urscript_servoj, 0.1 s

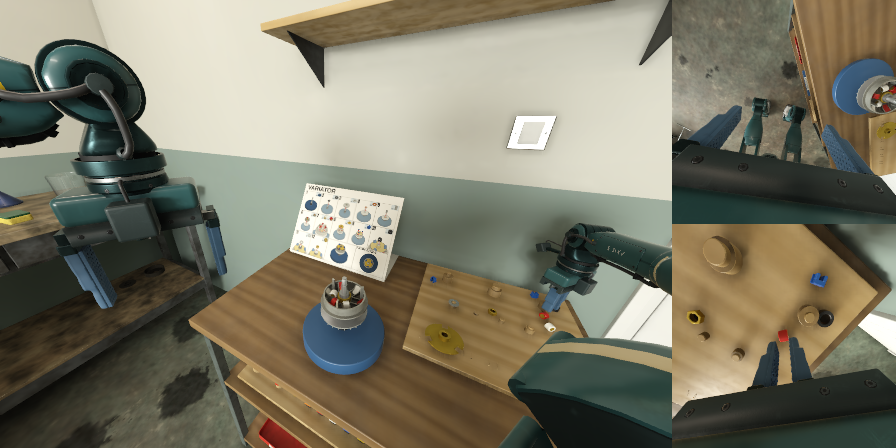R joints 85 96 -101 48 -77 78 -39, 213 -777 61, 2 0 -100, -20 -98 -1, 16. L joints 122 17 -93 87 -60 98 -108, 416 23 332, 0 0 -100, 0 -100 0, 110. Torso joints 314. Base. Head -30 25. Camera 109 -46 515, 78 -45 -42, -50 -87 0
servoj([1.4788, 1.6822, -1.7693, 0.8291, -1.3454, 1.3542, -0.6757]) # right
rq_move(218) # right
servoj([2.1313, 0.2929, -1.6211, 1.5229, -1.0385, 1.7054, -1.8885]) # left
rq_move(0) # left
set_torso([0.314])
set_base([0.000, 0.000, 0.0000])
set_head([-0.5241, 0.4352])

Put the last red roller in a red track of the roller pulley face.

servoj([1.4748, 1.6790, -1.7746, 0.8226, -1.3408, 1.3453, -0.6793]) # right
servoj([2.1311, 0.2922, -1.6214, 1.5219, -1.0383, 1.7059, -1.8888]) # left
set_base([0.000, 0.000, -0.0004])
set_head([-0.5230, 0.4354])
